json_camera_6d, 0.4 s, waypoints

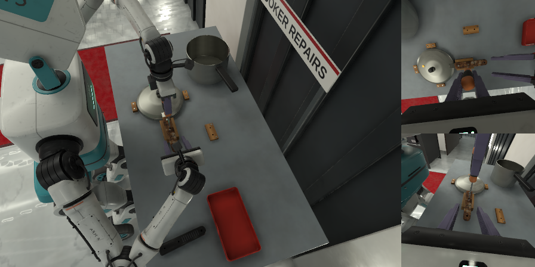R -93 32 958, -26 -38 89, 95 -25 17, 54. L -121 -95 945, -3 51 86, 33 82 -48, 29. Base. Camera 971, 2 -51 -86
{"right": {"position": [-0.093, 0.032, 0.958], "rotation": [-0.157, -0.889, -0.430, 0.952, -0.253, 0.175], "gripper": 0.054}, "left": {"position": [-0.121, -0.095, 0.945], "rotation": [0.945, -0.267, 0.190, 0.327, 0.816, -0.477], "gripper": 0.029}, "base": [0.000, 0.000, 0.000]}

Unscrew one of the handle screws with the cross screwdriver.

{"right": {"position": [-0.093, 0.033, 0.959], "rotation": [-0.157, -0.889, -0.430, 0.952, -0.252, 0.175], "gripper": 0.054}, "left": {"position": [-0.121, -0.100, 0.936], "rotation": [0.819, -0.486, 0.307, 0.574, 0.712, -0.405], "gripper": 0.019}, "base": [0.000, 0.000, 0.000]}
